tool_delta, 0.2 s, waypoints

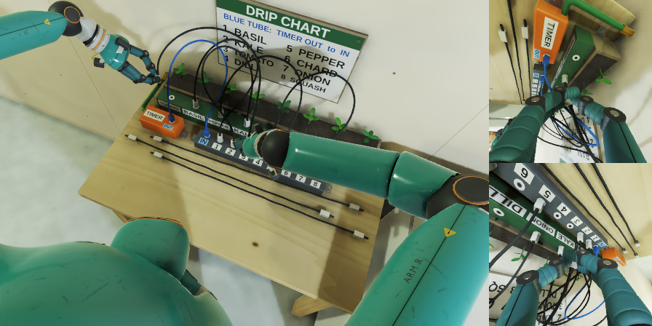R 42 696 441, -18 80 58, -90 11 -42, 0, tips 0 -6 144, 12 -3 141, -12 15 147. L -224 671 629, 64 76 4, 3 -8 100, 0, tips 0 8 144, 12 5 141, -12 -13 147. Base. Camera 1567, 3 88 48, 100 -3 0

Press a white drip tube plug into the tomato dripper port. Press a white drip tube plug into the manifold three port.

R510494546508491495500t500525484i500489493m500469483 L524509539490496507500t500474484i500513492m500531483 B500500499
